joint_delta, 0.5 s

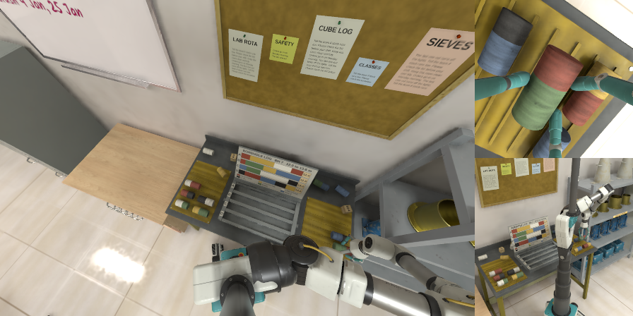R joints 58 130 -119 109 -84 33 -3, 1 -596 87, -1 0 -100, -88 47 0, 46, tips 0 -36 199, 22 15 198, -22 15 198. Torso joints 509. Base. Head -10 59. Camera 35 -25 1191, 51 -8 -86, -17 -99 -1

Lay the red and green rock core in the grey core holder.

R444458632652349561490485t500522495i495483497m504484497 B500500500
